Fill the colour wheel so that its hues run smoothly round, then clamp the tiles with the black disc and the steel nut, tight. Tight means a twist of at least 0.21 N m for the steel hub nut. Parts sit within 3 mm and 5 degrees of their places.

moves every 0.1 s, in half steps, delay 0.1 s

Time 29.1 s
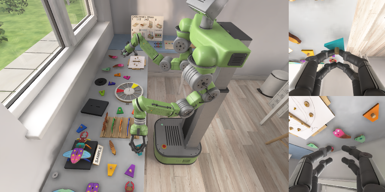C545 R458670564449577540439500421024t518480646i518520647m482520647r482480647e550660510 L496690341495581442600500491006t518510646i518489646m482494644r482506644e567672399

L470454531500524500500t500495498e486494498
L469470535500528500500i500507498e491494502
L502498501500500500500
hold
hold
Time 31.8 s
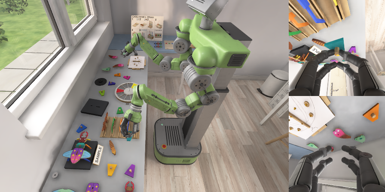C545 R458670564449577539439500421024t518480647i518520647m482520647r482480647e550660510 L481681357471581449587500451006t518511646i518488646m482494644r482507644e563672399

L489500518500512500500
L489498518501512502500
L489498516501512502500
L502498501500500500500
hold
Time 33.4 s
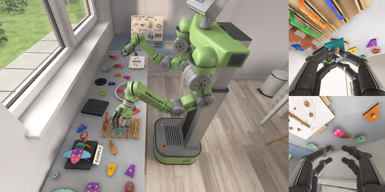C545 R458670564449577540439501421024t518480647i518520647m482520647r482480647e550660510 L465677368457581459569500428006t518511646i518488646m482494644r482507644e554671399

L452488611501552502500t500492497i500512495m500509496r500490496
L467492615501552502500t500503502i500495502m500495502r500504502
L482496613501552502500e501500513
L495498576502536501500m500496502e504498507
L502498530i500498501e503500503
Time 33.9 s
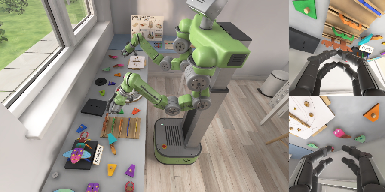C545 R458670564449577540439501421024t518480646i518520647m482520647r482480647e550660510 L453674397444581482531500405001t518509646i518492645m482492646r482508646e549670402

Le500502500
hold
hold
hold
hold
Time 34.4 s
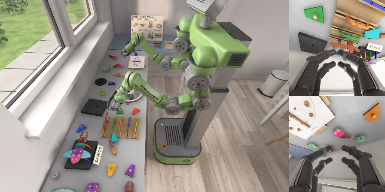C545 R458670564449577539439500421024t518480647i518520647m482520647r482480647e550660510 L453674401443581486525501403004t518510647i518490646m482490647r482510646e550670403

hold
hold
L502500492501492498500t500502500i500498500m500498500r500502500
L504502485501482496500t500508500i500492500m500492500r500508500
L505502474502468494500t500513500i500487500m500487500r500513500
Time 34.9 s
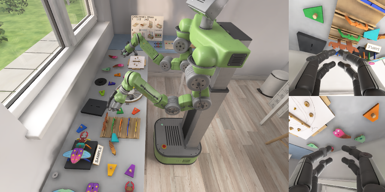C545 R458670564449577539439500421024t518480646i518520647m482520647r482480647e550660510 L453675400444581484528501404006t518511647i518489646m482489647r482511647e549670403

L506504464503456490500t500517500i500483500m500483500r500517500
L506506456505446489500t500516500i500483500m500483500r500517500
L506506450507440490500
L508506448509438490500
L508504448509440492500
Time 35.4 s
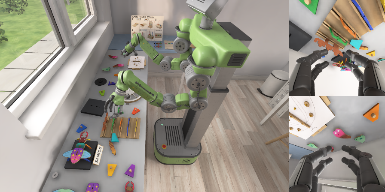C545 R458670564449577539439500421024t518480646i518520647m482520647r482480647e550660510 L454676389463587467567501426047t518532647i518469646m482469647r482531647e543665403

L507506452508444494500
L506508456508450494500
L507508460508456494500
L505508466507462496500
Re498502499 L504508470507466498500e484478489
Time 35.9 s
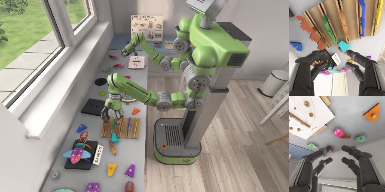C545 R458670564449577539439500421024t518480646i518520647m482520647r482480647e550660510 L456679377485591462593500464050t518533647i518467646m482467647r482533647e534659401

L506510471506468500500
L506508473506470500500
L506510473506470500500
L504508472506470500500
L504508472506470500500
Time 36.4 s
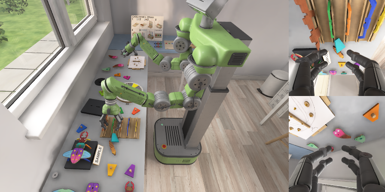C545 R458670564449577539439500421024t518480647i518520647m482520647r482480647e550660510 L458682370497593465600501492050t518533647i518467646m482467647r482533647e530655398

L506508473506470500500
L508510473506470500500
L506508473506470502500
L506506473506470502500
L505506476506474502500
